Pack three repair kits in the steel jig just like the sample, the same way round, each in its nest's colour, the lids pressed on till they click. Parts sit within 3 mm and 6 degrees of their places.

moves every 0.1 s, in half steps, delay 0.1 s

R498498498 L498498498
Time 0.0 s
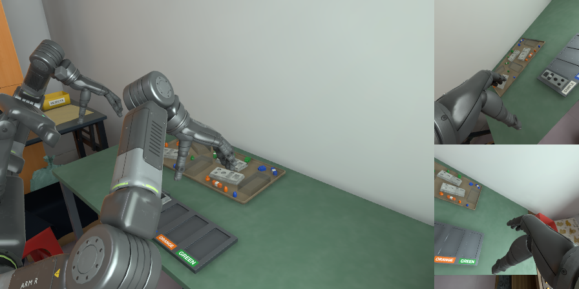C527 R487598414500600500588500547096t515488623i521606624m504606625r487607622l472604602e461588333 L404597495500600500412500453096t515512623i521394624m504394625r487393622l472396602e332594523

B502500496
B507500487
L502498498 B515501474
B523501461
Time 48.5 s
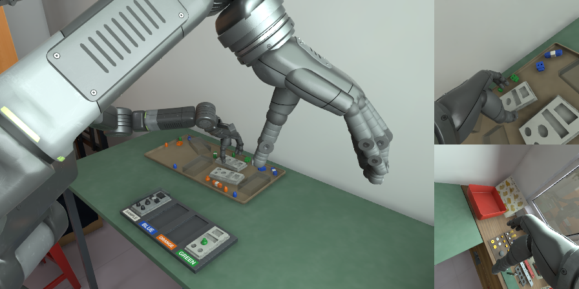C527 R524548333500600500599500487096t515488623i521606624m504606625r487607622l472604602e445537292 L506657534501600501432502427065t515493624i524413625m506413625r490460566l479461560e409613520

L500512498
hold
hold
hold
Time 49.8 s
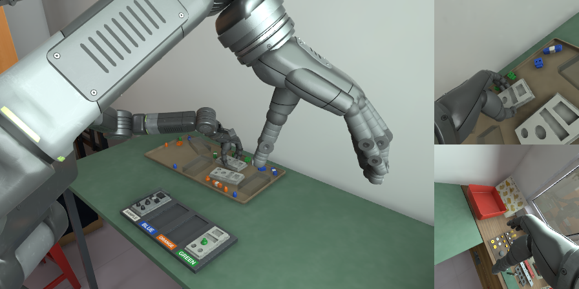C527 R524548333500600500599500487096t515488623i521606624m504606625r487607622l472604602e445537292 L506660534501600501432502427047t515483624i523421626m506421625r491460562l479461557e409614519

L498476500t500485498i500509499r500500497l501499498
L497452494500506500500i499508499r499500497l500499498
L496424487500516500500
L489422473500534502500t502484497r500499498l500500498
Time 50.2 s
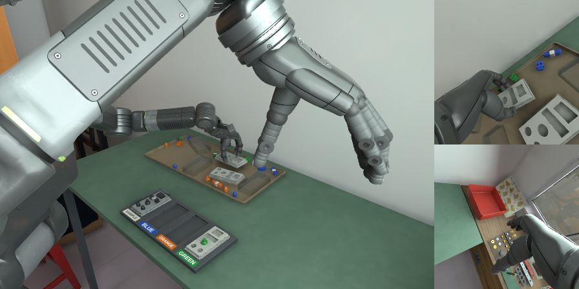C527 R524548333500600500599500487096t515488623i521606624m504606625r487607622l472604602e445537292 L505654533501600501430502429046t514483625i524422626m507422626r490460559l479460554e408613520

L485448460500556502500
L481478450500570502500
L479494449500574500500t501485498r499499499l500499499
L479496449498574500500
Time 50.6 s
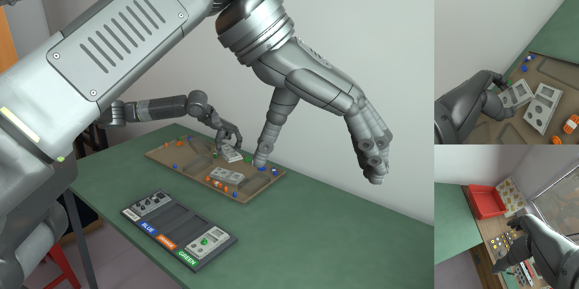C527 R524548333500600500599500487096t515488623i521606624m504606625r487607622l472604602e445537292 L503645525501600501408501461046t515483624i524422626m507422626r491459557l479460552e403607524

L481498449498574500500
L481496447500576502500r500498499l500499499
L481498447500576502500
L481498447500576500500
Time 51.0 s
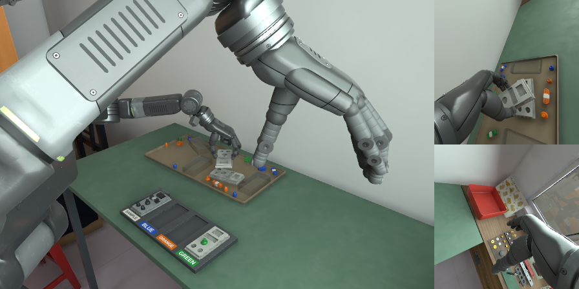C527 R524548333500600500599500487096t515488623i521606624m504606625r487607622l472604602e445537292 L499645515500600501401500512046t515483625i524422626m506422626r490458556l478459551e398603525

L481498449500576500500
L479498449500574502500
L481498449500574502500
L481498447500574502500
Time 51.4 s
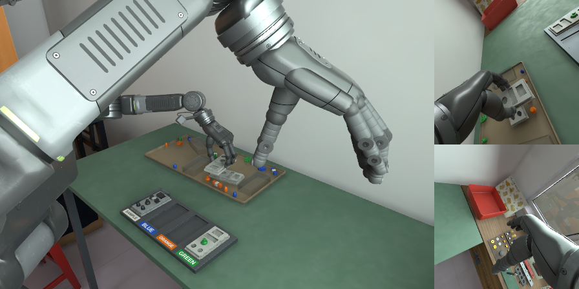C527 R524548333500600500599500487096t515488623i521606624m504606625r487607622l472604602e445537292 L495645505500600502420499560046t515483625i524422626m506422626r490457556l478458551e400600527

L481498447500576500500
L479498449500576500500e544472509
L479498449500574500500
L479496449502574500500
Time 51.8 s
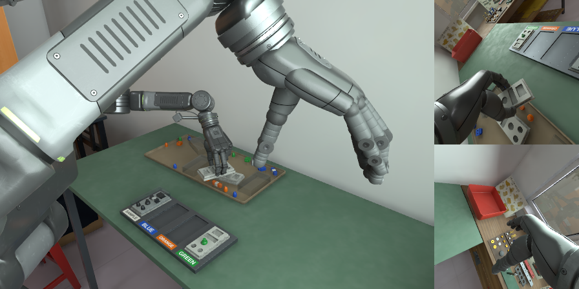C527 R524548333500600499599500487096t515488623i521606624m504606625r487607622l472604602e445537292 L491646494501600502461499592046t515483625i524422626m506422626r490457556l478458551e407596528

L481496449500574500500
L481498449500574500500
L481498447500574500500
L479496447502574500500
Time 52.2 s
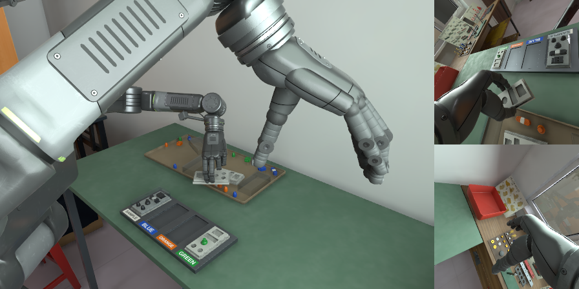C527 R524548333500600499599500487096t515488623i521606624m504606625r487607622l472604602e445537293 L487646484502600502512498599046t515483625i524422626m506422626r490457556l478458551e418595527

L479496449502574500500
L479496447500576500500
L481498447500574500500e555516468
L481498447500574498500e557494476
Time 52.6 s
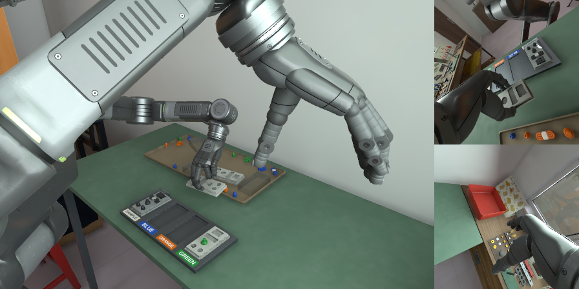C527 R524548333500600499599500487096t515488623i521606624m504606625r487607622l472604602e445537293 L484645474503600501560497580046t515483625i524422626m506422626r490457556l478458551e429603520

L479496449500574498500e557482480
L477498449500574500500e557482478
L479498449500574500500e558482474
L479498447500574500500e560480469
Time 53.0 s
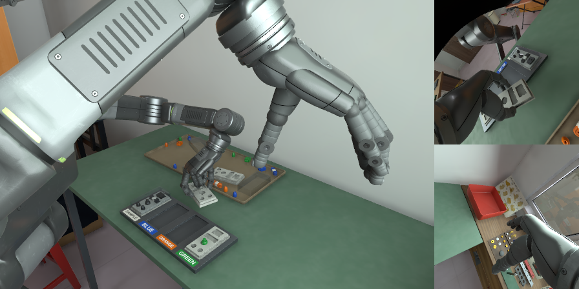C527 R524548333500600499599500487096t515488623i521606624m504606625r487607622l472604602e445537293 L480645464504600499592497539046t515483625i524422626m506422626r490457556l478458551e440601516

L479498447500574498500e559478467
L479496449500574498500e559474463
L479498449500574500500e560472459
L479498449498574500500e561468455
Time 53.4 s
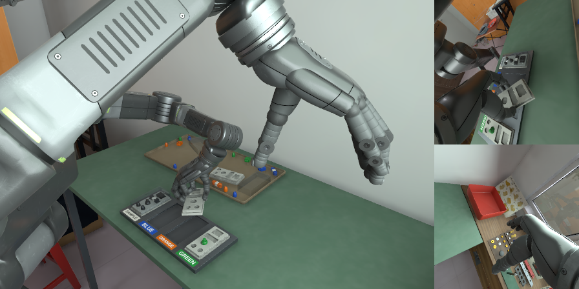C527 R524548333500600500599500487096t515488623i521606624m504606625r487607622l472604602e445537292 L476645453504600497599495488046t515483625i524422626m506422626r490457556l478458551e452596509

L481498449498576500500e561464453
L482506452500570498500e556466450
L482520456500560500500e548470451
L487534470500544500500e536480459
